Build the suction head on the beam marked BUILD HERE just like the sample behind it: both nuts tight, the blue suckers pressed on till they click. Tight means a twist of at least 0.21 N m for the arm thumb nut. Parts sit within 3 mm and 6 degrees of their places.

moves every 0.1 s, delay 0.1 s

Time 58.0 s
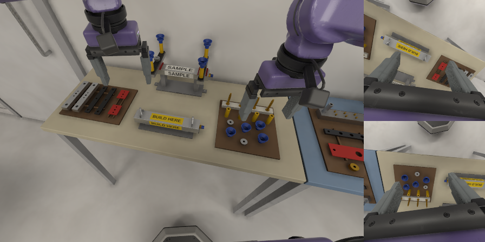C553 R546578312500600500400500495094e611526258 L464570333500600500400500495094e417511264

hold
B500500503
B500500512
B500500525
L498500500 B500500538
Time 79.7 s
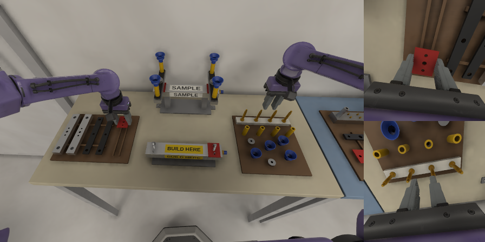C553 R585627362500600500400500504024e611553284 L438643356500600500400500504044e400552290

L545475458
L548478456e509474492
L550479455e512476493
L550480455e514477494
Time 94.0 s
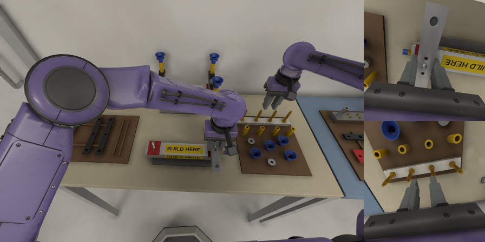C553 R585627362500600500400500504024e611553285 L527636322500600500400500504030e458544294

L500507499
L500507499
L500507499
hold
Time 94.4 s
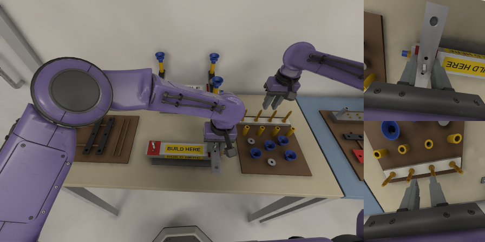C553 R585627362500600500400500504024e611553284 L527639322500600500400500504030e458545294

hold
hold
L500502500500500501515
L500502500500500501512e499503501
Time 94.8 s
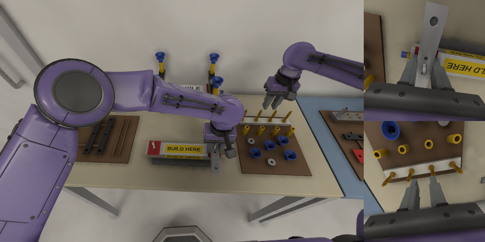C553 R585627362500600500400500504024e611553285 L527640322500600500400500504030e459545295

L500501500
hold
L499499500
L499494500
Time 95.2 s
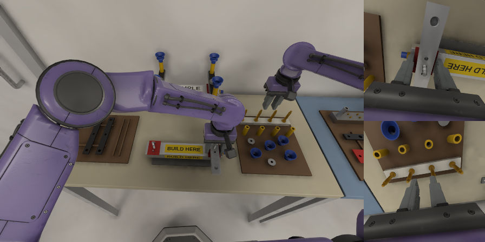C553 R585627362500600500400500504024e611553285 L527640322499600500400499504042e459546295

L499486500
L496470500
L490457501
L476451504e470471493
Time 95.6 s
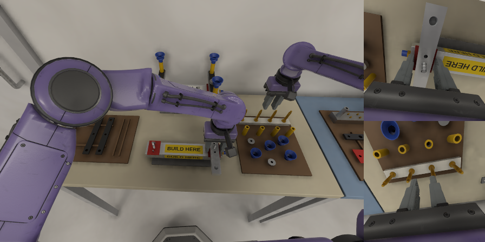C553 R585627362500600500400500504024e611553284 L527637322499600500400499504042e458544294

L461454506e458472494
L446468509e448477496
L435483510500500500500e443483497
L429498511e441489497
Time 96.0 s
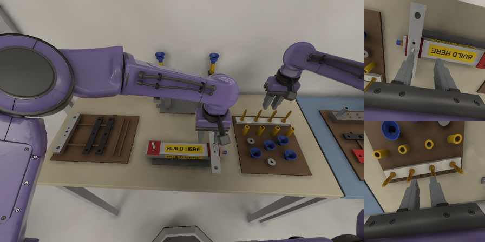C553 R585627362500600500400500504024e610553285 L518623324500600500400500504042e447535292

L426506512e441495496
L426510511e442499494
L425512511e443502492
L425512511e444504489
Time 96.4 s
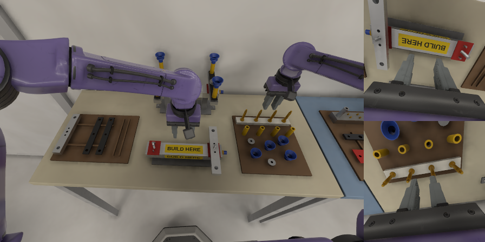C553 R585627362500600500400500504024e611553285 L496623327500600501400500504042e429533291

L425512512e446506487
L425512512e447509485
L425512512e449511483
L425513511e451513481
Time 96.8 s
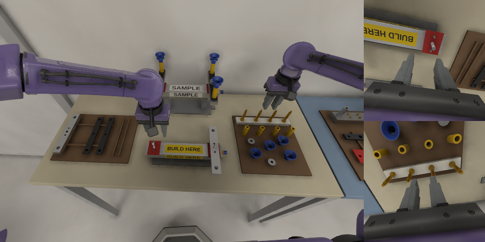C553 R585627362500600500400500504024e611553285 L474626331500600501400500504042e412534288

L426513511e453515480
L426513511
L426512511
L426512511e462518477
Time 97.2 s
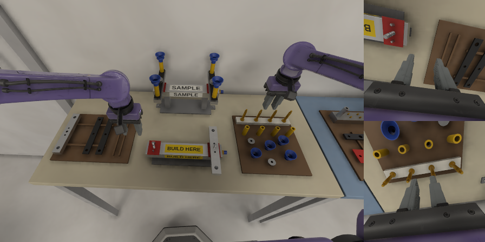C553 R585627362500600500400500504024e611553285 L451630335500600500400500504042e397538282

L426511511e464520477
L426512511
L426512511
L426512511
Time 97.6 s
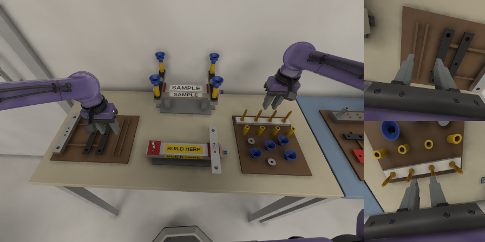C553 R585627362500600500400500504024e611553285 L428634339500600500400500504042e385544275

L426512512e479520483
L426512512e482520486
L426512511500501500500e485521490
L429511511e488519492
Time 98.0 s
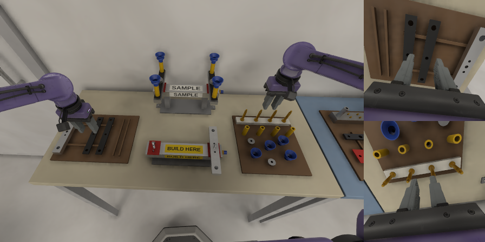C553 R585627362500600500400500504024e611553285 L406637342500600500400500504042e378550270

L435510510
L449508508
L463505506
L479503503
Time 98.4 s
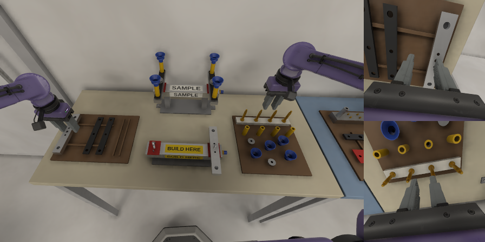C553 R585627362500600500400500504024e611553285 L386641346501600500400501505042e376556268

hold
hold
hold
hold
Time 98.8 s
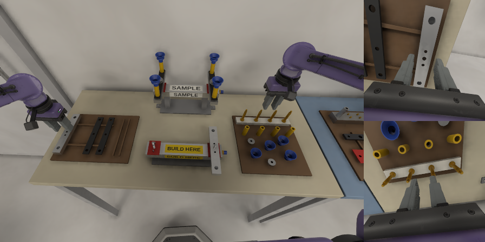C553 R585627362500600500400500504024e611553285 L380641346500600500400500505042e375557268

R495500500 L500503500
R489501500 L500507500
R478502499 L500514500
R467504499 L500520500500499501500
R459505498e487497511 L500520500
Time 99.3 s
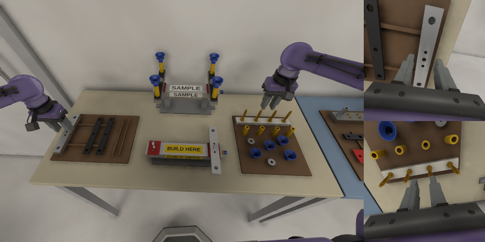C553 R582627362500600500400500504024e610553285 L380643346500600500400500505042e375557268

R457505498e485497513 L500517500
R463504498e487498511 L500510500500500500500
R473503499501500500500
R484502499
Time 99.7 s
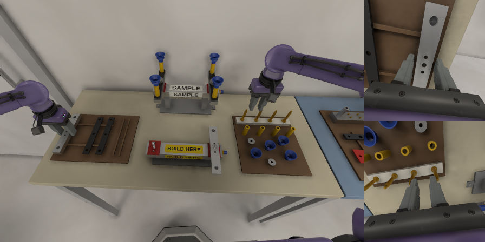C553 R570628362500600500400500504024e606552289 L380649346499600500400499504042e376559270

hold
hold
L500500500500500500460
L500500500500500500460
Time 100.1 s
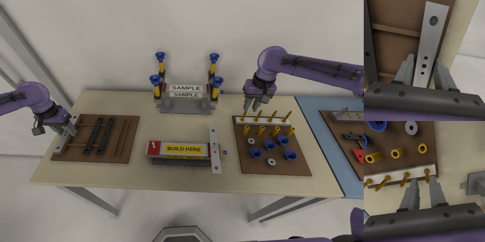C553 R566629362500600501400500504024e604551290 L380649346500600500400500505042e376559270

L500500500500500500460
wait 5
L500499500
L501494500
L503487499
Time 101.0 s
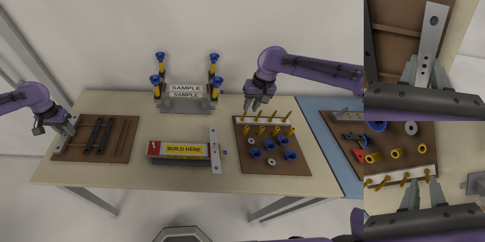C553 R566629362500600501400500504024e604551290 L380649346500600500400500505030e376559270

L513480497
L526476494e498489492
L544476490e499488493
L557479487
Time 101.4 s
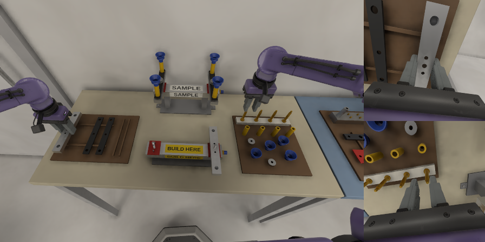C553 R566629362500600501400500504024e604551290 L385644345499600500400499505030e376557269

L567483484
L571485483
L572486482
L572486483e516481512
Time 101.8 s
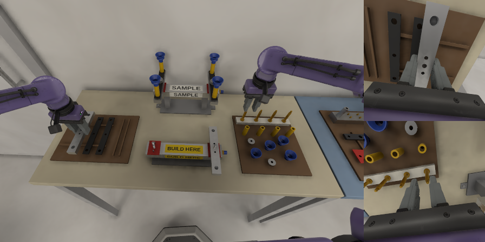C553 R566629362500600501400500504024e604551290 L404639341499600500400499505030e377552268

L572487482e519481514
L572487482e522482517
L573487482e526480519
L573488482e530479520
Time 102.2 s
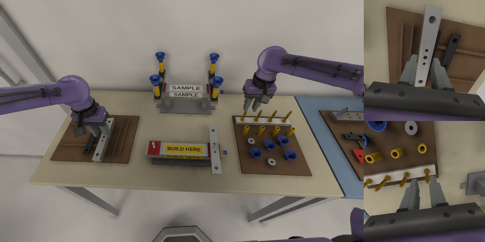C553 R566629362500600501400500504024e604551290 L426634336499600500400499505031e383545272

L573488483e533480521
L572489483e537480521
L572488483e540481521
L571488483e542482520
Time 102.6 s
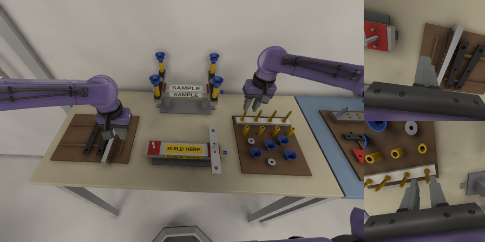C553 R566629362500600501400500504024e604551290 L448631331499600500400499505000e392539278

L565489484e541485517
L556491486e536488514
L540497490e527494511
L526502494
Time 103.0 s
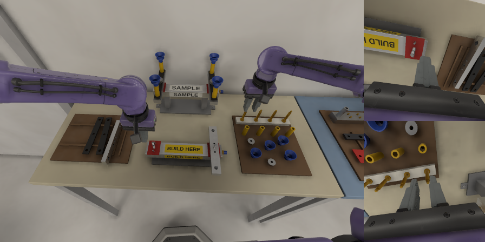C553 R566629362500600501400500504024e604551290 L467627326499600500400499505000e405534284

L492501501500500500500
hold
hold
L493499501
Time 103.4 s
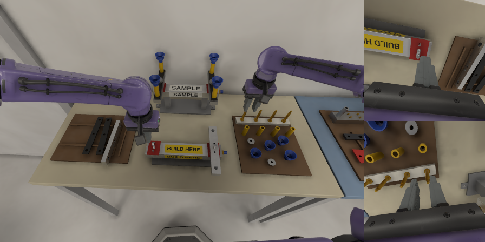C553 R566629362500600501400500504024e604551290 L468628326499600500400499505000e407533285

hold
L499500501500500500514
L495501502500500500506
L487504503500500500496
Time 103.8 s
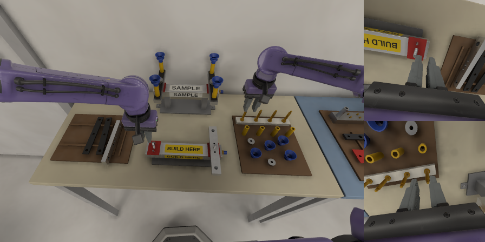C553 R566629362500600501400500504024e604551290 L467628326499600500400499505014e406533284

L474508506e482509496
L462512510500501500508e474513493
L451515513e468517490
L444518515500501499508e466519487
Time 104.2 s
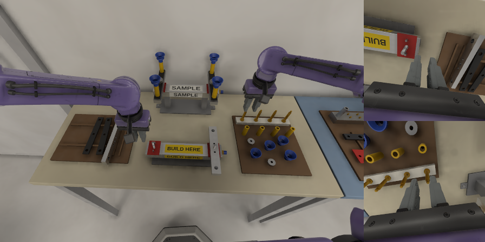C553 R566629362500600501400500504024e604551290 L459630328499600500400499505017e402535283

L439519516e465521485
L439519515500501500507e467521485
L442518514500501500500
L449516512
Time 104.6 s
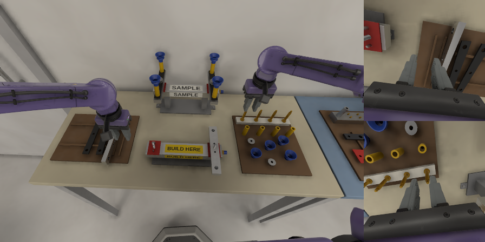C553 R566629362500600501400500504024e604551290 L442635333500600500400500506032e392541279

L461512510
L473508507
hold
L493502501500500501505
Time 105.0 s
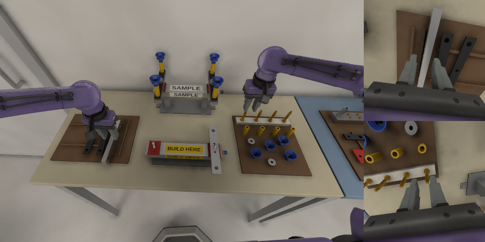C553 R566629362500600501400500504024e604551290 L430639336500600500400500507032e386546276

hold
L499500500500500500497
hold
hold
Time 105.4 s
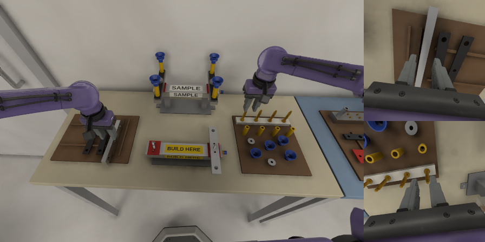C553 R566629362500600501400500504024e604551290 L428640336500600500400500507034e385546276

hold
hold
L501503500
L502506500
L502513501
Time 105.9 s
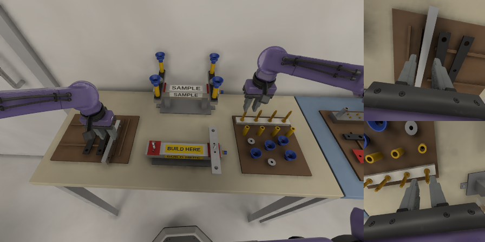C553 R566629362500600501400500504024e604551290 L428640336500600500400500507034e385546276

L502518501e502509507
L501518501
L501515500
hold
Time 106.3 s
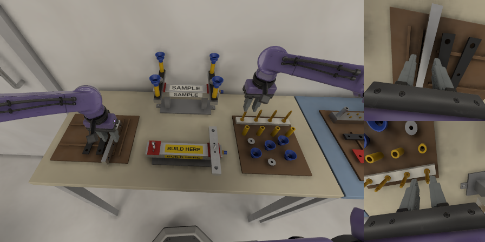C553 R566629362500600501400500504024e604551290 L429645337500600500400500507034e386548278

hold
hold
hold
L500501500500501500466
hold
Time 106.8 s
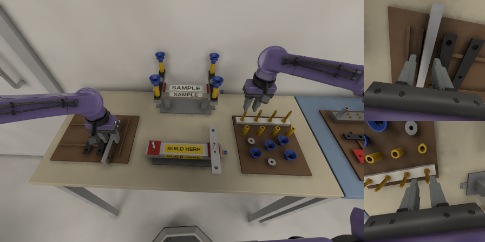C553 R566629362500600501400500504024e604551290 L429646337500600500400500507034e386549278

hold
hold
L500499500
L500493500
L499486500500500500500
